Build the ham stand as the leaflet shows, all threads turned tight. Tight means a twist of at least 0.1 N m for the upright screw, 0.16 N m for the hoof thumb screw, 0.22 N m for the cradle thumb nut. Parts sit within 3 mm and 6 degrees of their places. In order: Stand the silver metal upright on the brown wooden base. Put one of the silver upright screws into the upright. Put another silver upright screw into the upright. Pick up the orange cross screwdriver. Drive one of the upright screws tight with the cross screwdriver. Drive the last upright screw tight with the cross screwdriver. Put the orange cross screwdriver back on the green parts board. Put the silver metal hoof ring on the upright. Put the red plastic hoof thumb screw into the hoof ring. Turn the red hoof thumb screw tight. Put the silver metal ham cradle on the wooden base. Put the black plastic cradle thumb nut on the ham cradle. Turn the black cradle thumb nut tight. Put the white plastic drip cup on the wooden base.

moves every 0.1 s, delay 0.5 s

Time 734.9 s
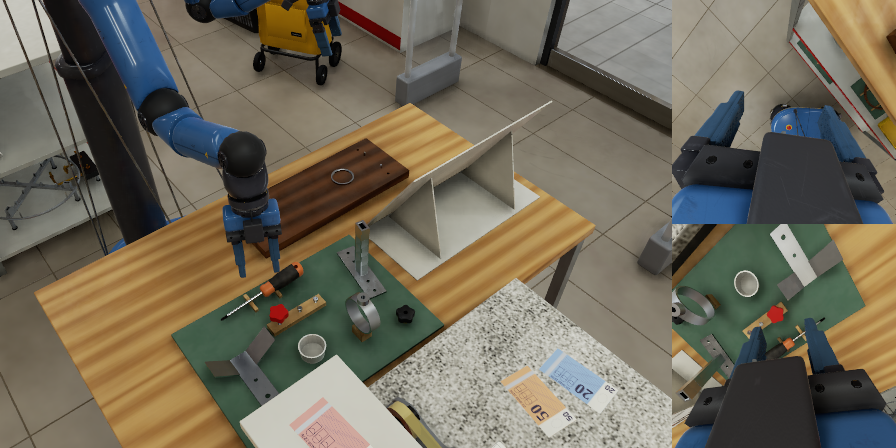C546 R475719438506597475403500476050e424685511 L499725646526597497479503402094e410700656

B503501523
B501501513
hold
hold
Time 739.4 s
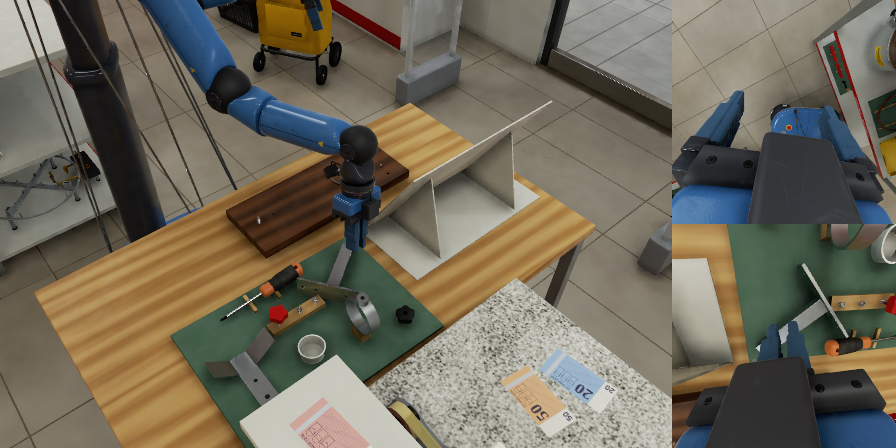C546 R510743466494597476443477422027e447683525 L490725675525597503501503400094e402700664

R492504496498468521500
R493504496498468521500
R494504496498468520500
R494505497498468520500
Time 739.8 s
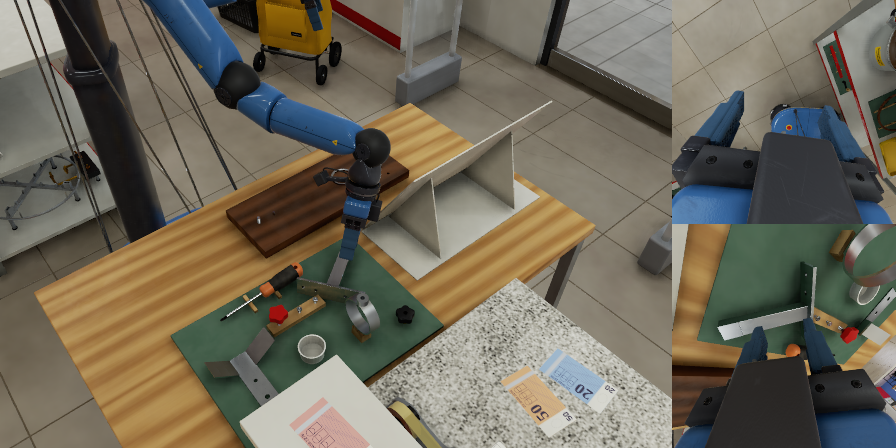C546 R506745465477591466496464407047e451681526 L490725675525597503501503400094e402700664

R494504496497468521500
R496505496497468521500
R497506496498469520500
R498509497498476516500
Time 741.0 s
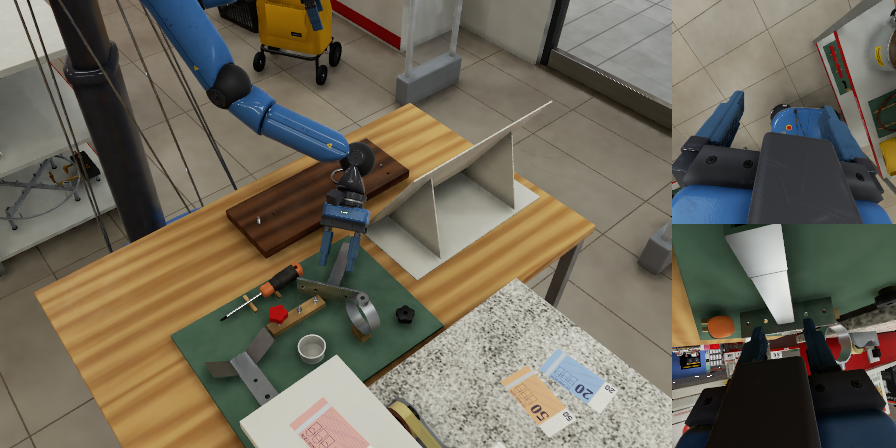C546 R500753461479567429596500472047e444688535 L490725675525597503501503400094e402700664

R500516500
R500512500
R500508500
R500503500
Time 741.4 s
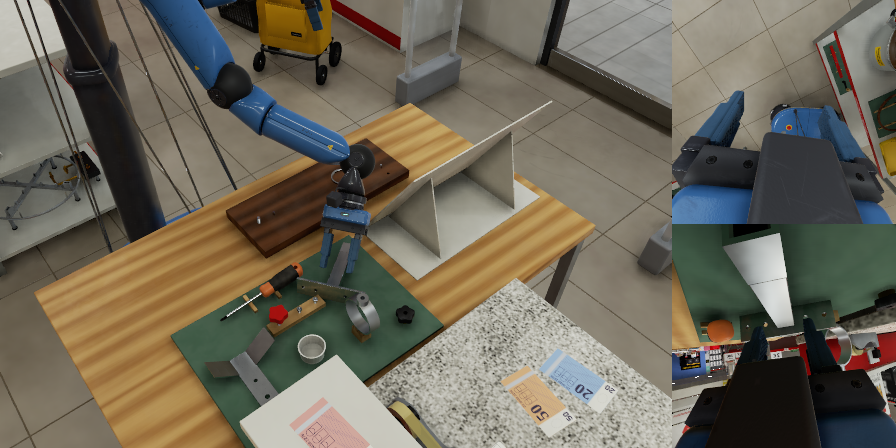C546 R500756461479567429596500472047e445688535 L490725675525597503501503400094e402700664

hold
hold
R500500500500501500460
R500500500500501500460
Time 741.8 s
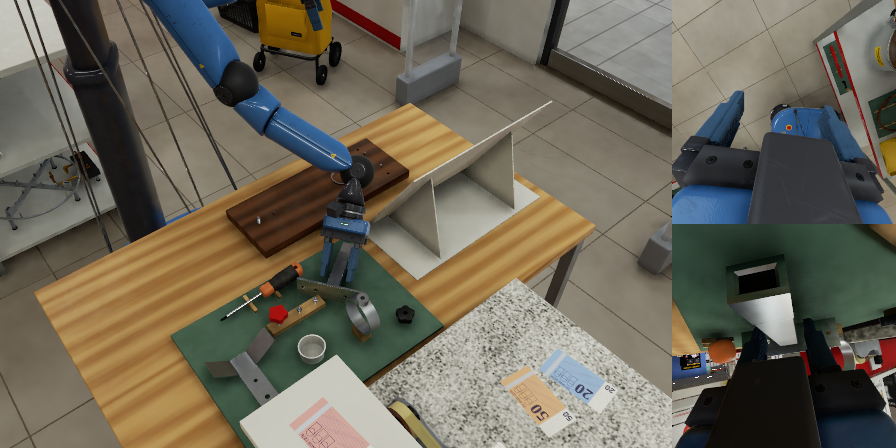C546 R500762461479567429596500472047e449685533 L490725675525597503501503400094e402700664

R500500500501500500460
R500500501501500500460
R500500500500500500469
hold
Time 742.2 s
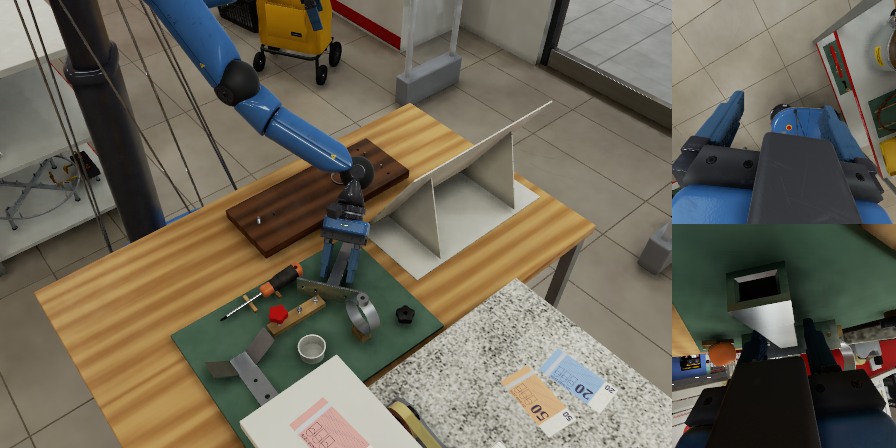C546 R500762461479567429596500471047e449685533 L490725675525597503501503400094e402700664

hold
hold
R500492500
R500485500
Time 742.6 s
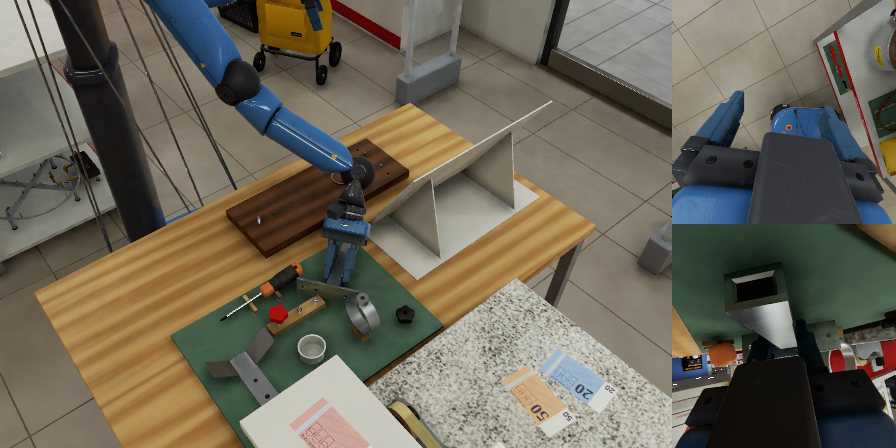C546 R500762461478567429596500471031e449685533 L490725675525597503501503400094e402700664

R500480500
R499479501
R499485501
hold
hold
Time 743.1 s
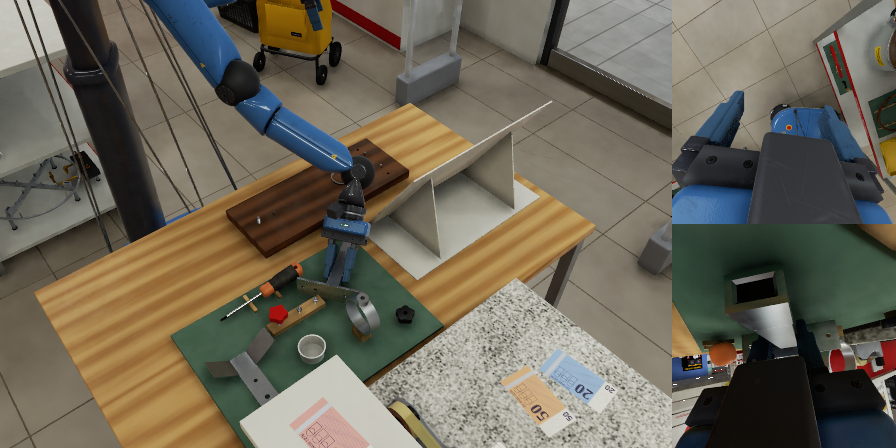C546 R500761461478568429596500471031e447686534 L490725675525597503501503400094e402700664

R501499500
hold
R500496501
R499489501
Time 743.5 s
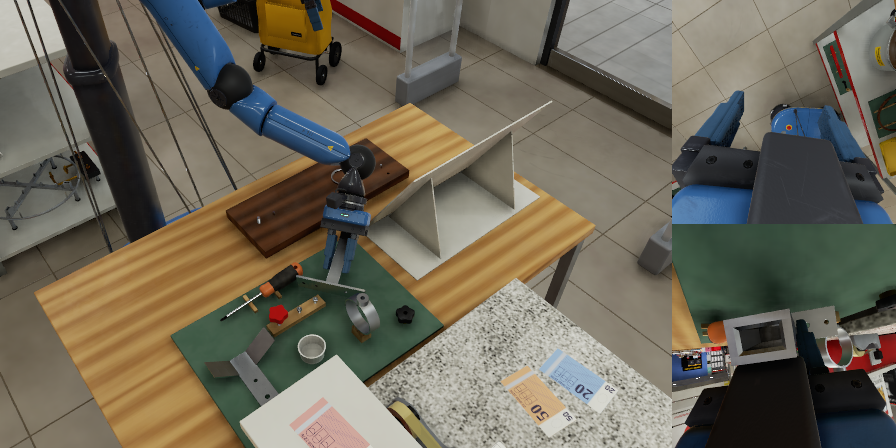C546 R500754461479568429596500471031e444688535 L490725675525597503501503400094e402700664

R499480501
R500469502
R501458503
R501448504
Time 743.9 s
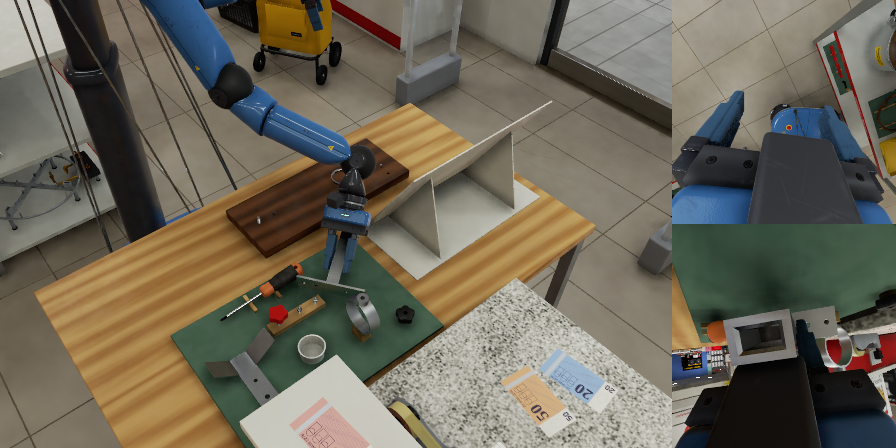C546 R500754461478567429596500471031e445688535 L490725675525597503501503400094e402700664

R501440505
R500436506
R500435505500501500500
R502435506
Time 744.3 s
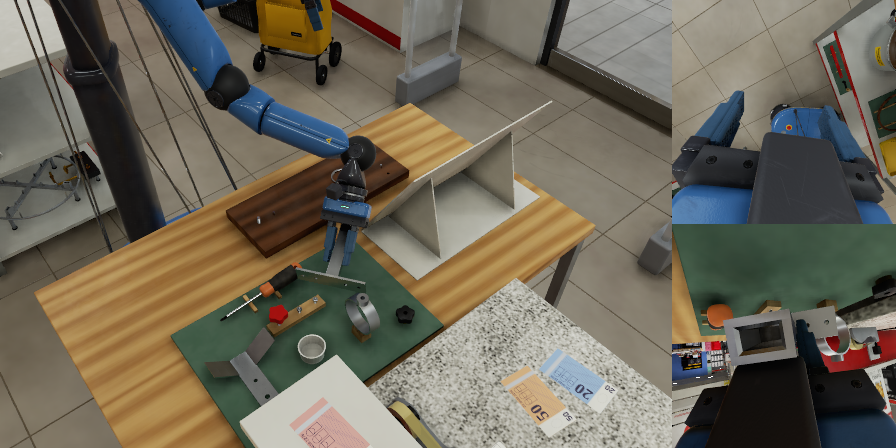C546 R500744461479568430596500471031e441690537 L490725675525597503501503400094e402700664

R506437508
R516442515499500498500
R528450522499500496500
R540466529498500492500
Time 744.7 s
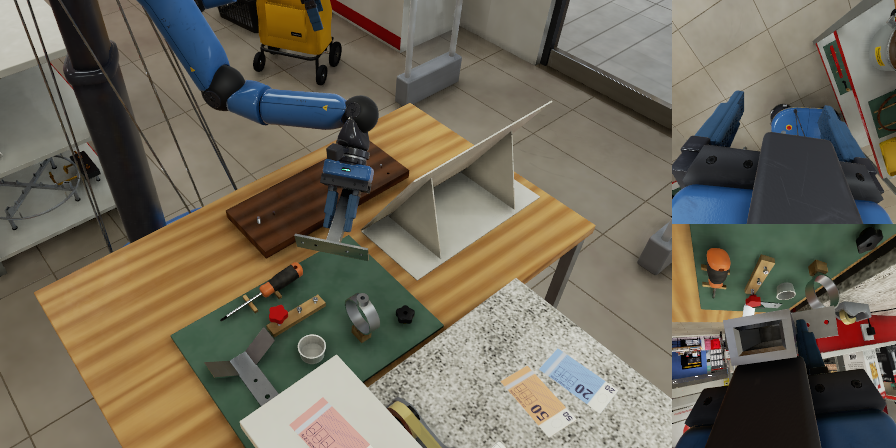C546 R501718464479568430596500471031e442690537 L490725675525597503501503400094e402700664

R548482535498501487500
R550493541500501481500
R546499546504501476500
R534501551511501474500
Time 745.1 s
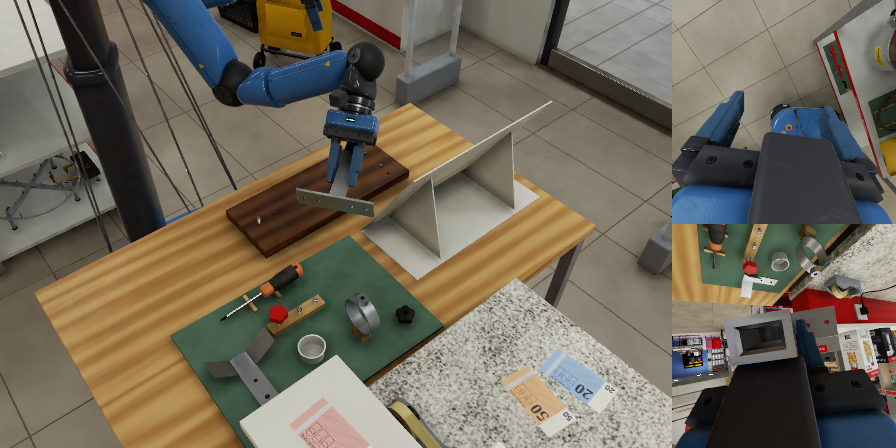C546 R506692469480568430596498471031e452684537 L490725675525597503501503400094e402700664

R521500555516500475500
R506499559520500477500
R496498561522500479500
R487498561524499482500
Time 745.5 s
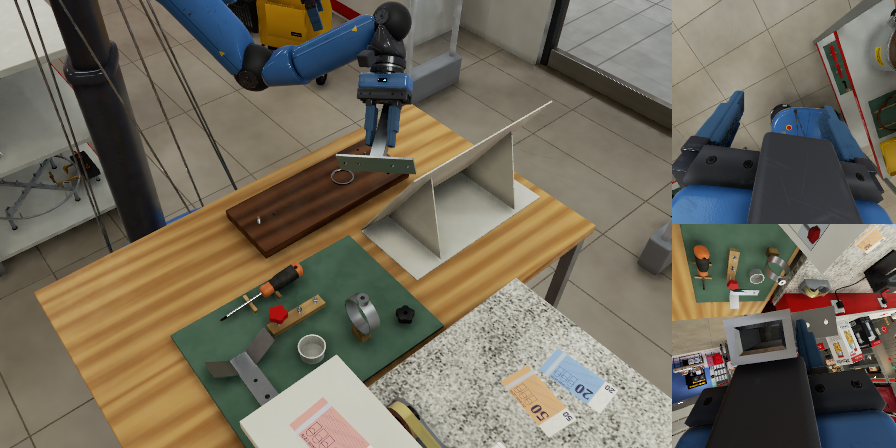C546 R527686485495571430592475469031e460679543 L490725675525597503501503400094e402700664

R481499562525498484500
R479506562525499486500
R480516559525499487500
R484531549525499490500
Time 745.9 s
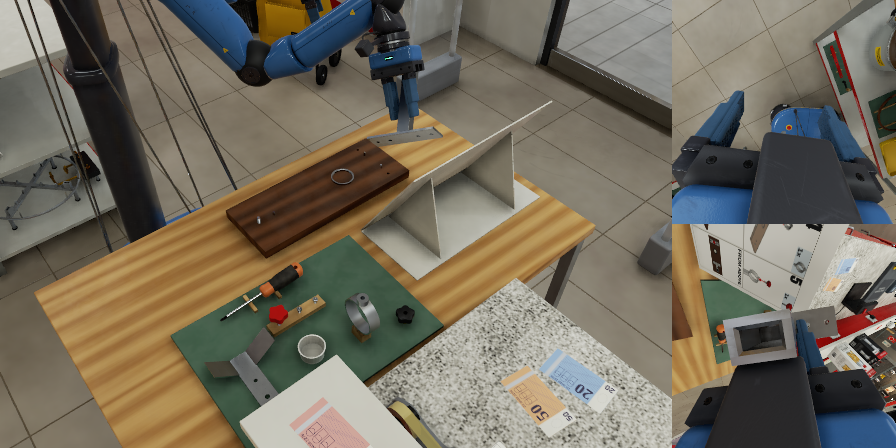C546 R535687510524583449578453459031e455684549 L490725675525597503501503400094e402700664

R488545539525500495500
R492556526525502504500
R495560516524504511500
R497557510520505511500
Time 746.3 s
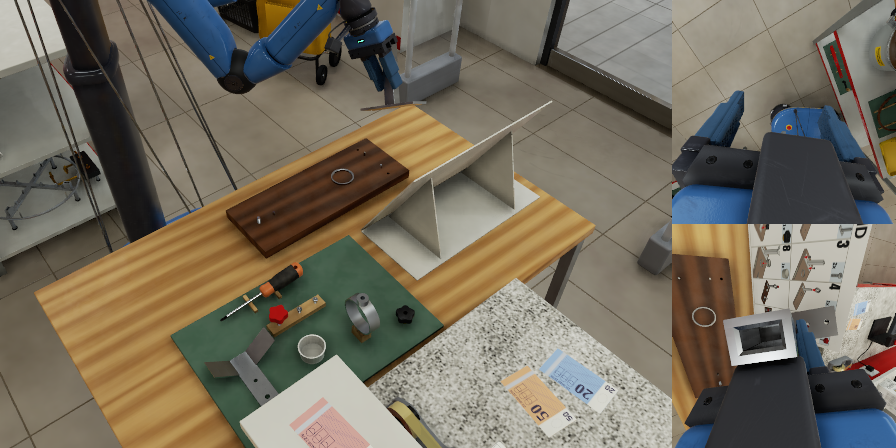C546 R528689537545587482567453442031e440693552 L490725675525597503501503400094e402700664

R498552508515504508500
R498544506510503504500
R498535504506502501500
R498526503
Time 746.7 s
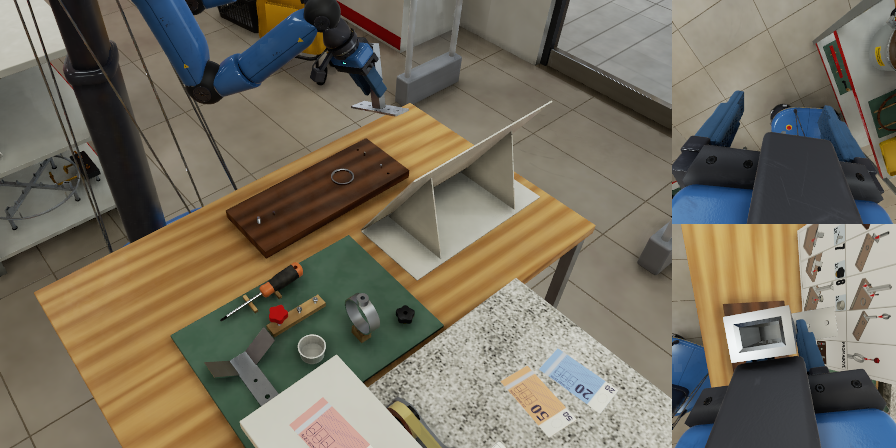C546 R524711552547587514565477427031e427698552 L490725675525597503501503400094e402700664

R499519501501501499500
R499510500
hold
hold
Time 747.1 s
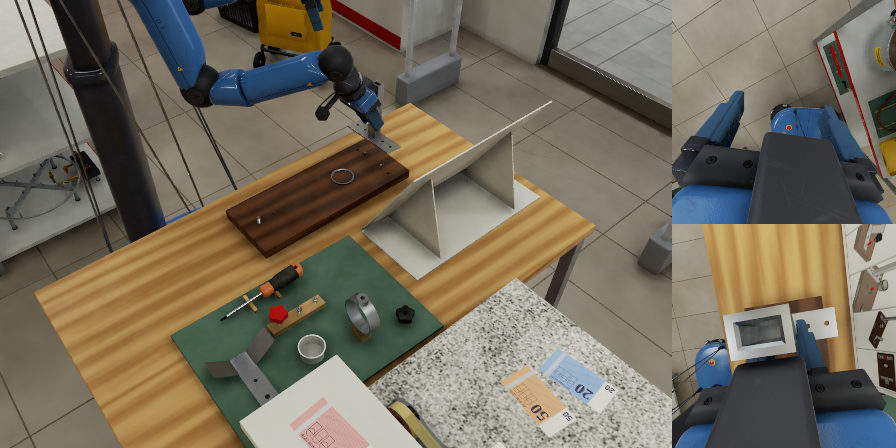C546 R524733556538587530562499421031e424698551 L490725675525597503501503400094e402700664

hold
hold
hold
hold
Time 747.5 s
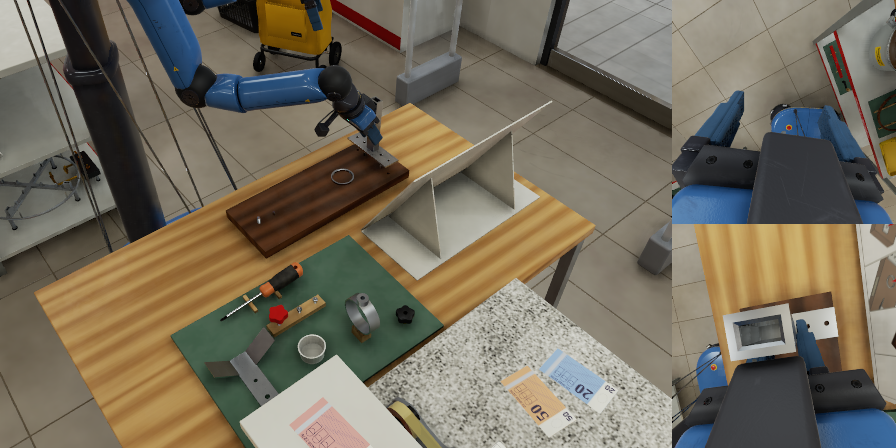C546 R524741556539587530561500421031e423699552 L490725675525597503501503400094e402700664

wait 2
R499499501
R499501501501500499500
R499502500
R500503499501500499500
R500503499501500498500
R500503500
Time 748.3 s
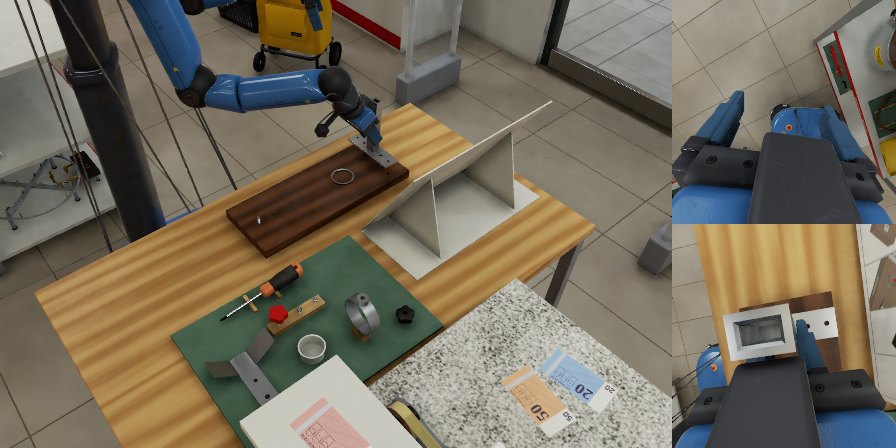C546 R524741557539587530561500421031e422699552 L490725675525597503501503400094e402700664

R499503500501500499500
R500502500
R499503500501500499500
R499503500
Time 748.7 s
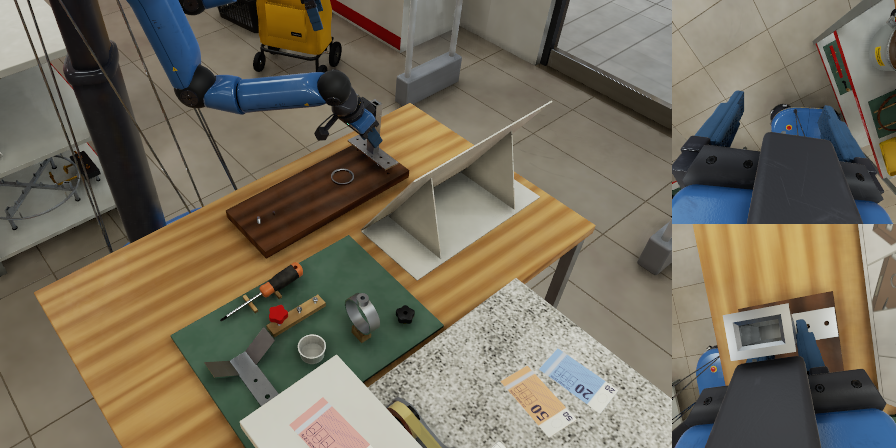C546 R524743556541586532561500421031e422699552 L490725675525597503501503400094e402700664

R499503500
R500502500
R500503500
R499503500
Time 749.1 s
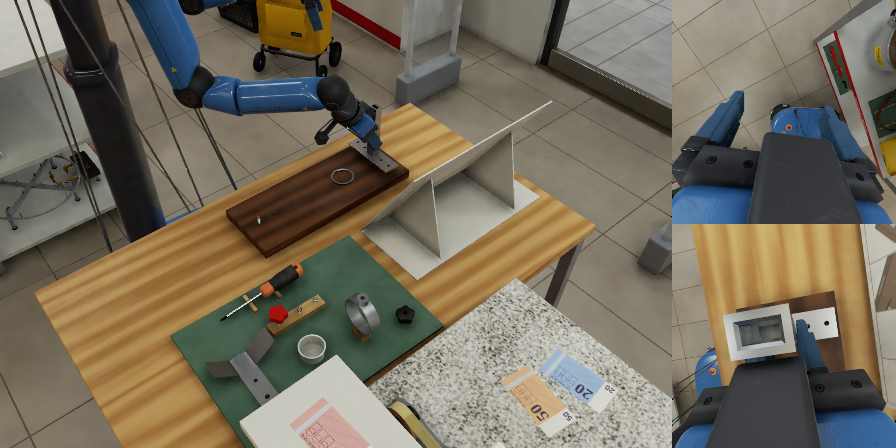C546 R524745557542585533561501421031e421699552 L490725675525597503501503400094e402700664

R499503500
R499503500
R499502500
R499501500
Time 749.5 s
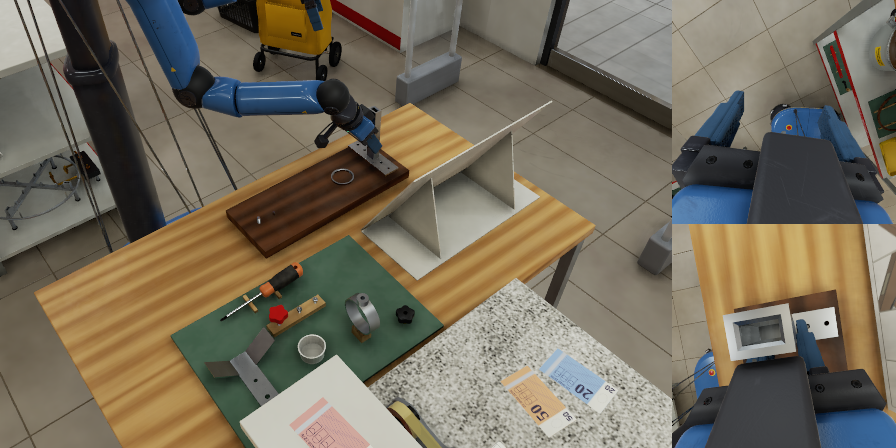C546 R524748557542585533561501421031e421699552 L490725675525597503501503400094e402700664

R499500500
hold
hold
R499500500500499500521
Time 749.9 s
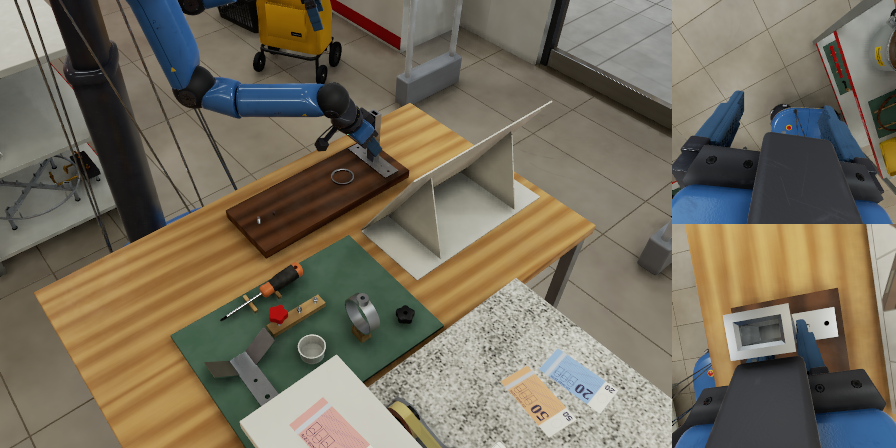C546 R524750557542585533561500421031e421699552 L490725675525597503501503400094e402700664

R499499500
R496493497500500500500
R492485493
R488478487500501500500
R484474479500503501475
R482480462501510505500
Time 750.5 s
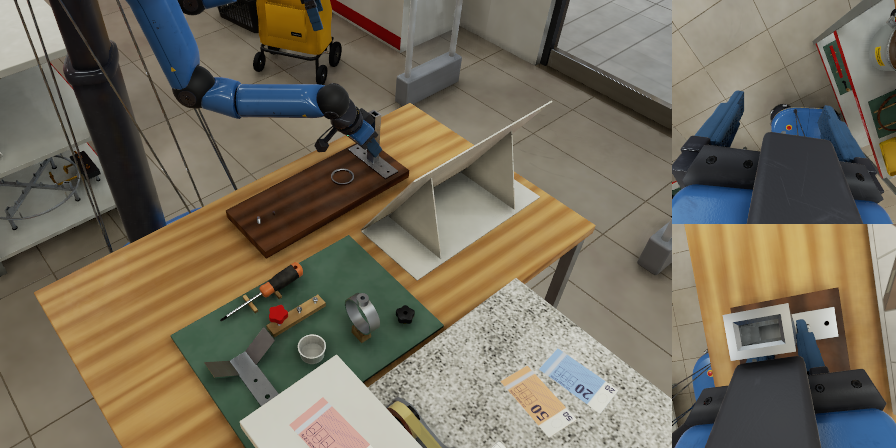C546 R524750557542585533562501421031e421699552 L490725675525597503501503400094e402700664

R481489447501518508500
R482498440501525510500
R483503437501529512500
R484506437501529512500
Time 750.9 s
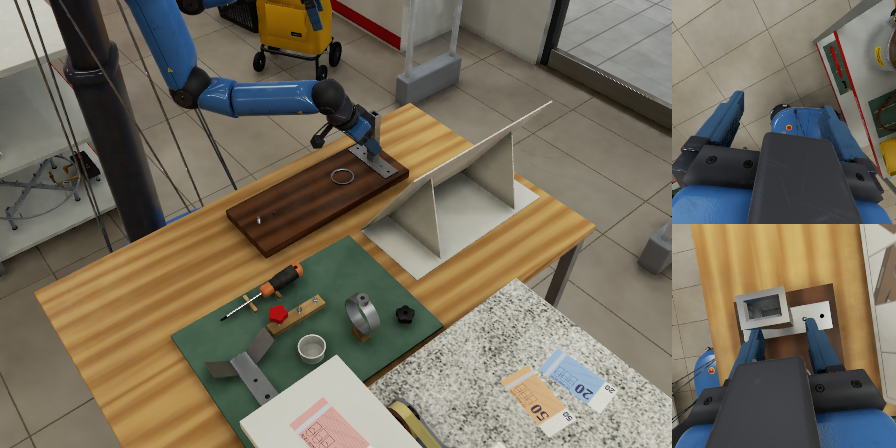C546 R520742552542585532560500420052e417700551 L490725675525597503501503400094e402700664

R484507437501529512500
R483508437501530513500
R483508437501530513500
R483508437500530512500
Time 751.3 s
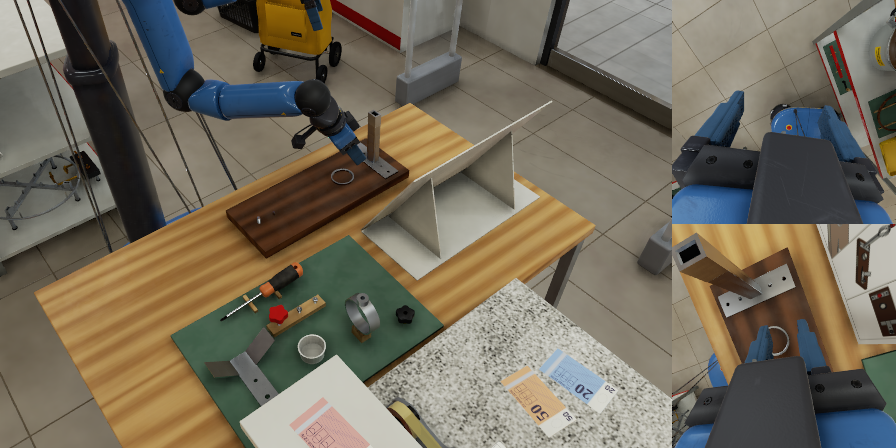C546 R512738529540589522533508406027e417700548 L490725675525597503501503400094e402700664

R483507437500530512500
R483507437501529512500
R483507439501529512500
R483508443500527511500
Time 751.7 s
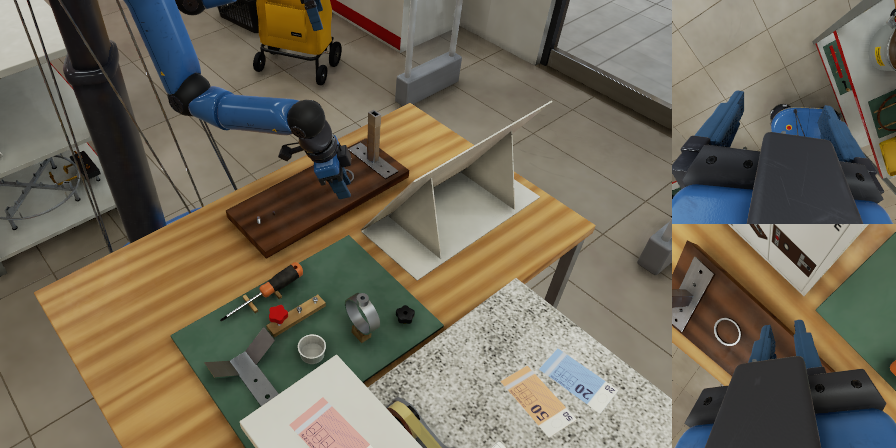C546 R504742501529595509487513402027e423697540 L490725675525597503501503400094e402700664

R485510449500523510500
R488512459500517507500
R491513468500510504500
R494514478499505502500
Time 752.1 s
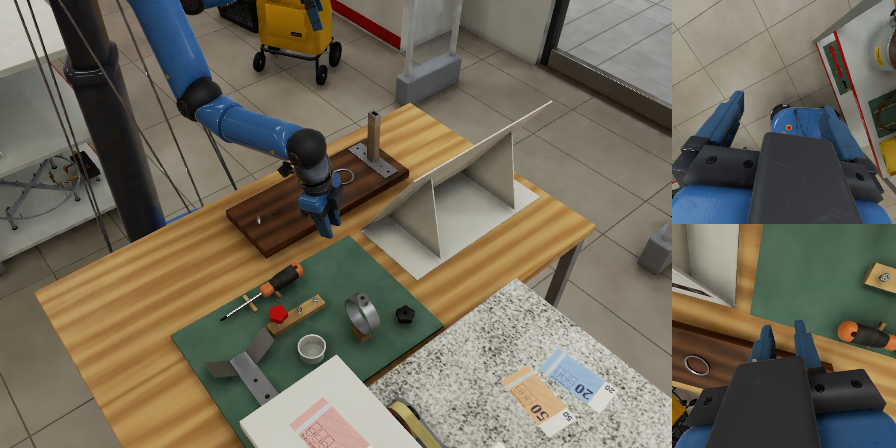C546 R496745474514599501444509418027e431691526 L490725675525597503501503400094e402700664

R496513487
R498508495
hold
R500500500500500500500
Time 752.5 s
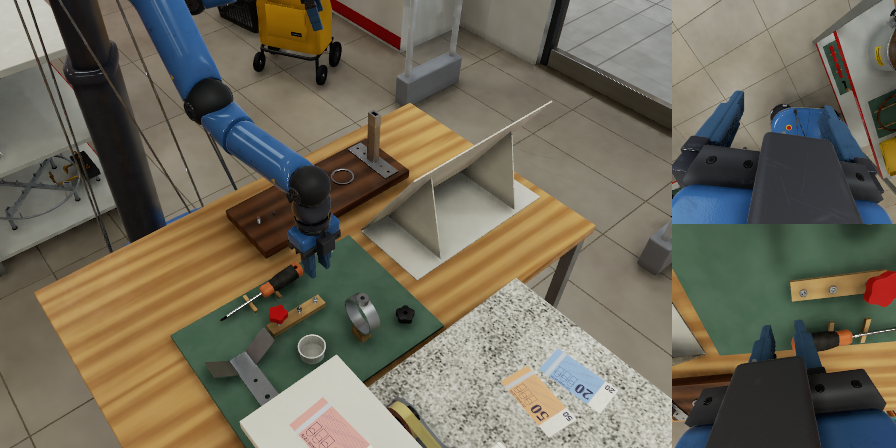C546 R489750453501600501421501439027e438682513 L490725675525597503501503400094e402700664

hold
hold
hold
hold
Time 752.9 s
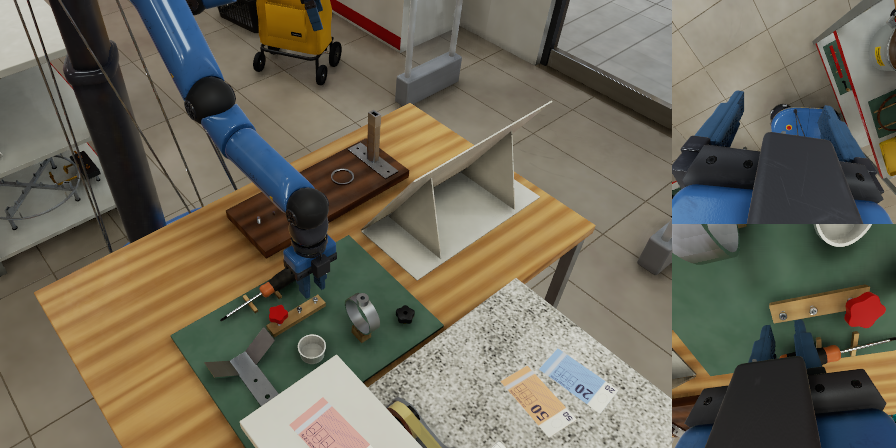C546 R488754448500600500419500441027e439680510 L490725675525597503501503400094e402700664

R500500500
R501501500
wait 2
R500499500
hold
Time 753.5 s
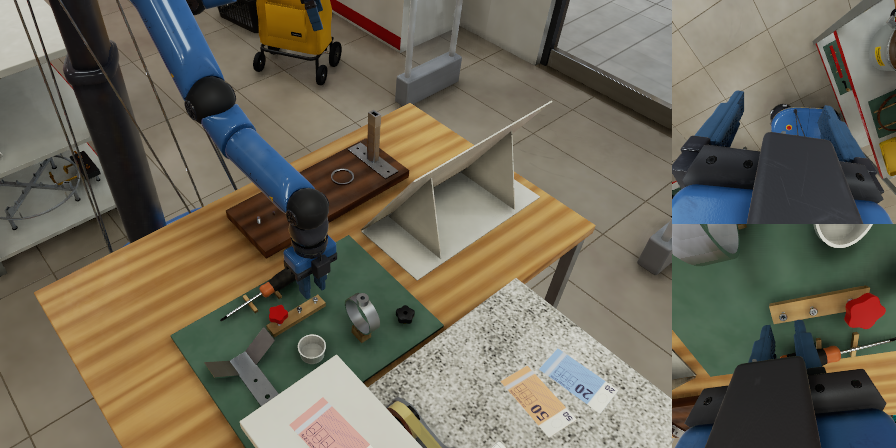C546 R488755448500600500419500441027e439680509 L490725675525597503501503400094e402700664

R499504500
R499511499
R499514499
R500512499
R500507499
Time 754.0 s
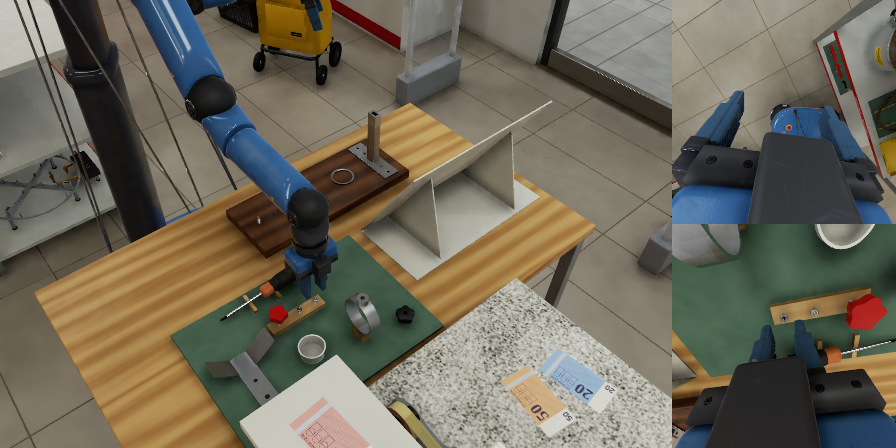C546 R488755448500600500419500441027e439679509 L490725675525597503501503400094e402700664

R500503500
hold
hold
R499499500500500500495
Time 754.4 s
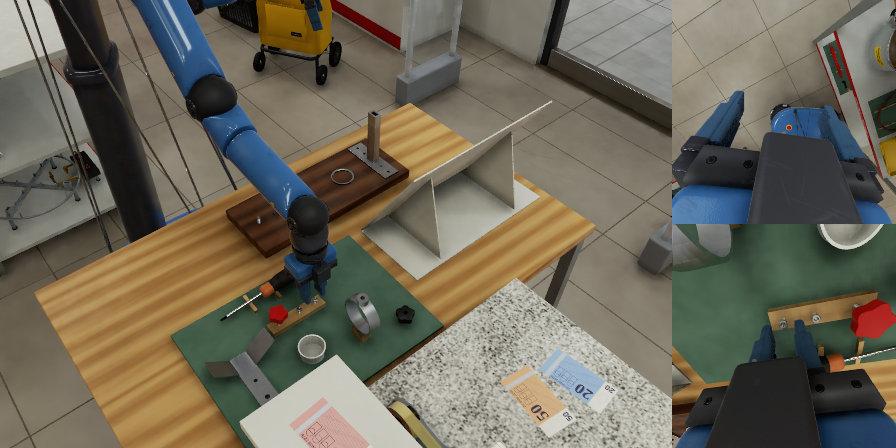C546 R488760448500600500419500441027e440678508 L490725675525597503501503400094e402700664

hold
hold
hold
R500500501500500500495
hold
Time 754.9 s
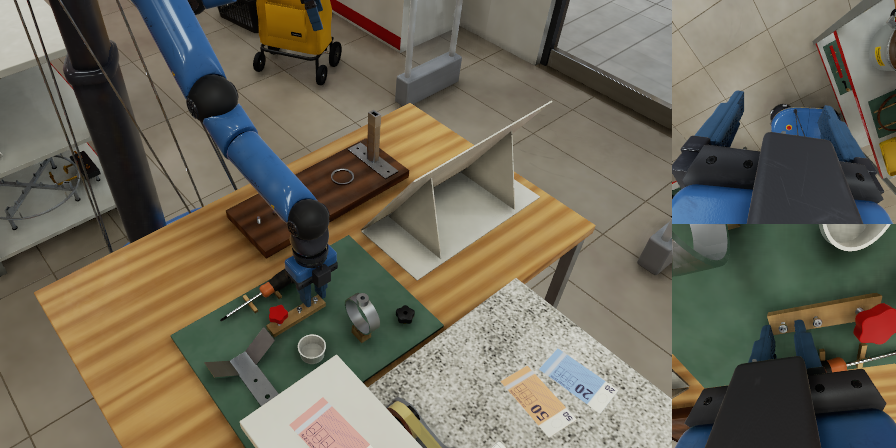C546 R488761448500600500419500441027e440677507 L490725675525597503501503400094e402700664

R500500500500500500495
hold
R500499500500500500497
hold
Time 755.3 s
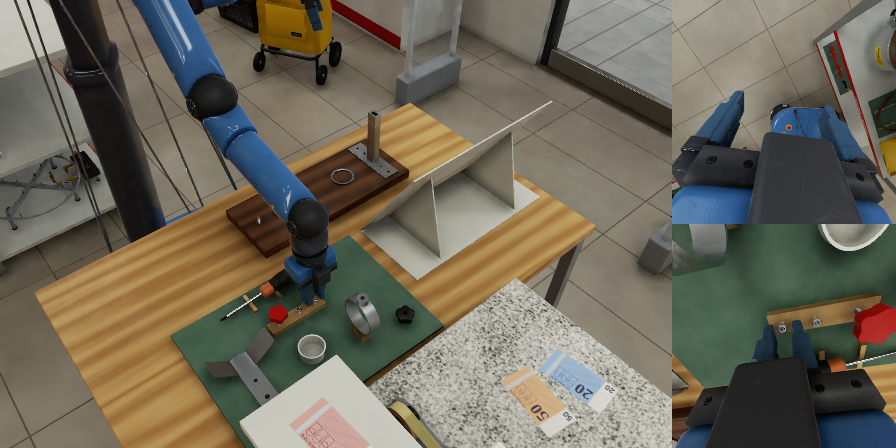C546 R488761448500600500419500441017e440678507 L490725675525597503501503400094e402700664

R500500500500500500497
hold
hold
hold
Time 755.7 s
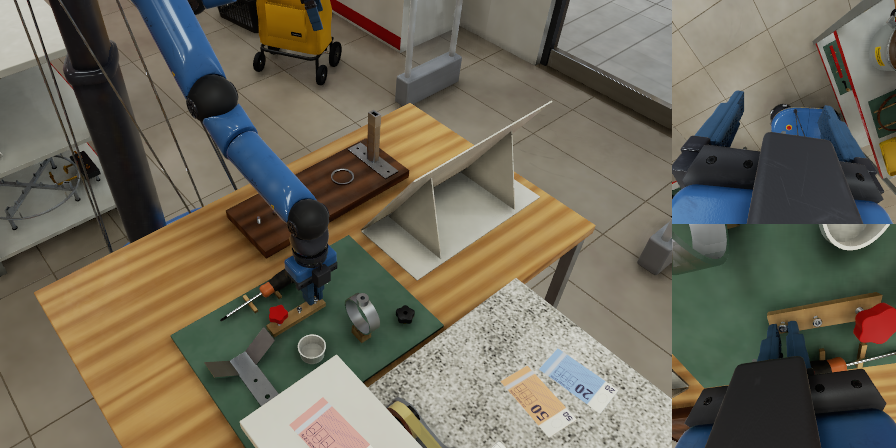C546 R488761448500600500419500441010e440678507 L490725675525597503501503400094e402700664

R500490500
R501481503
R505479516
R511479532
R515478546500499500500
R516478556
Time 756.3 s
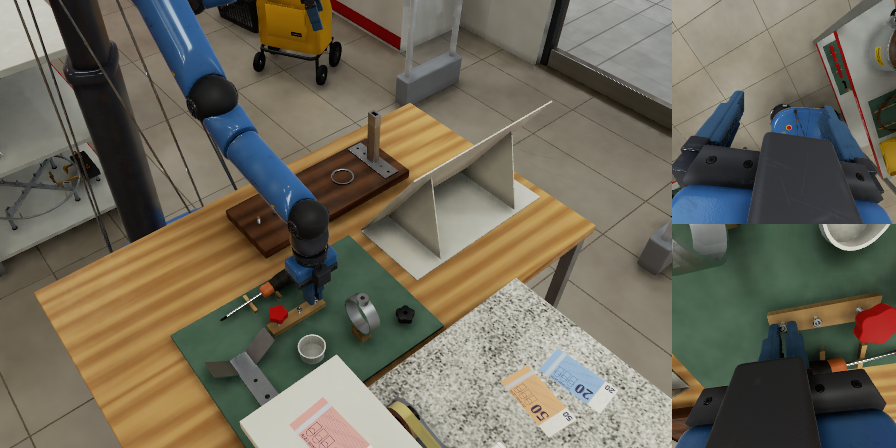C546 R488759448500600500419500441010e440678508 L490725675525597503501503400094e402700664

R514484561
R511490563
R507496565
R505500566
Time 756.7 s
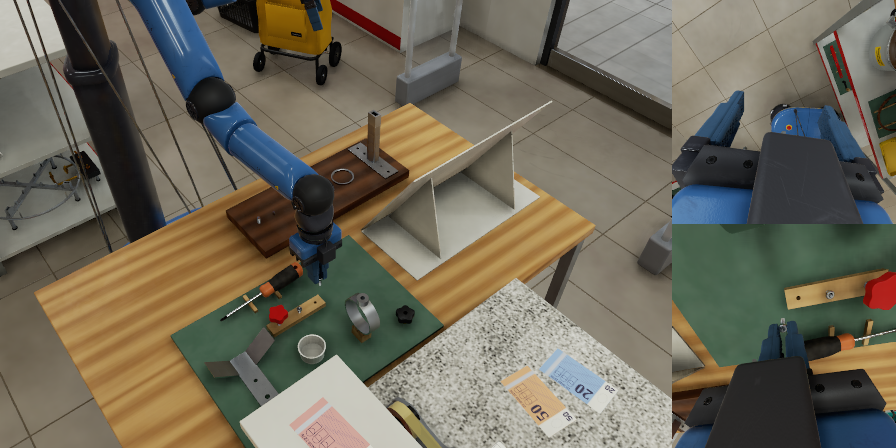C546 R492750460500600500420500441010e437686518 L490725675525597503501503400094e402700664

R504503565501499500500
R503505565
R503505566
R503505566
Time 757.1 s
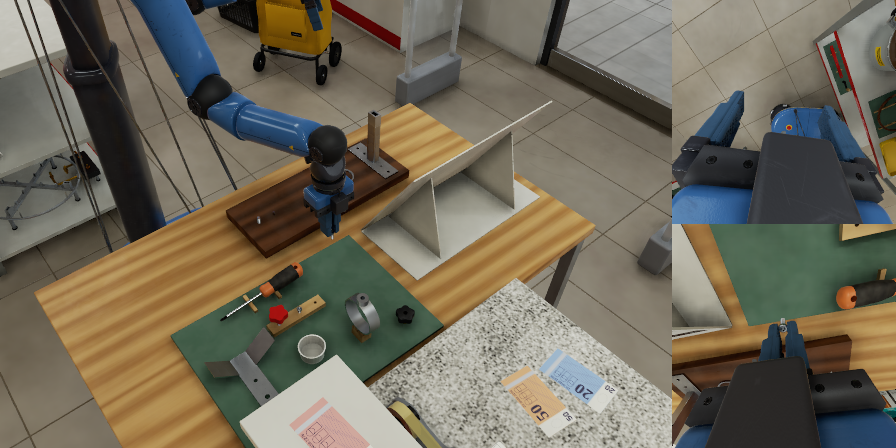C546 R498744488500600499420500440010e432693534 L490725675525597503501503400094e402700664

R503505566
R503505565
R503505565501499500500
R504505565
